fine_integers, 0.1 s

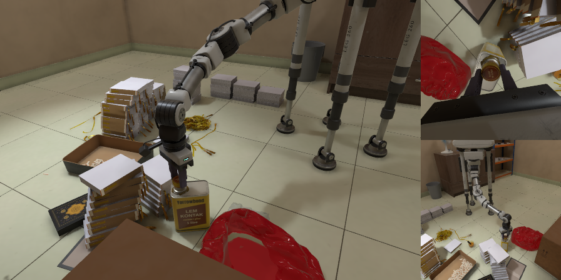R 784 317 194, -2 0 -100, 38 -92 0, 38. Camera 859 970 720, -23 -83 -51, -96 28 -2
78441,31707,19445,30803,6114,-253,3801

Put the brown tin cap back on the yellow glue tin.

78422,31697,18927,30801,6125,-249,2828
